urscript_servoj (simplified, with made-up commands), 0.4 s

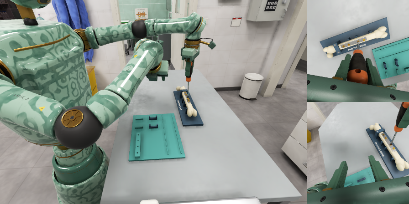R joints 82 12 -66 92 -116 79 -39, 477 119 1071, 1 71 -71, 100 -1 1, 50. L joints 105 24 -91 55 134 -118 49, 622 225 1059, -1 1 -100, -37 -93 -1, 33. Torso joints 322. Base. Camera 572 -495 1345, -15 82 -54, 99 16 -3
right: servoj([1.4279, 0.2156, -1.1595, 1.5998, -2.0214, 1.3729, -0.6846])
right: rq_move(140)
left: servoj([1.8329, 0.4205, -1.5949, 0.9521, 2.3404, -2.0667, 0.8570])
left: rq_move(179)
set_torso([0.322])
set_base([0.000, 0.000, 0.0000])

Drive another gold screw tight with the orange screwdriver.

left: servoj([1.7564, 0.4190, -1.4243, 0.9586, 2.2298, -2.1646, -0.0695])
left: rq_move(255)
set_base([0.000, 0.000, 0.0003])
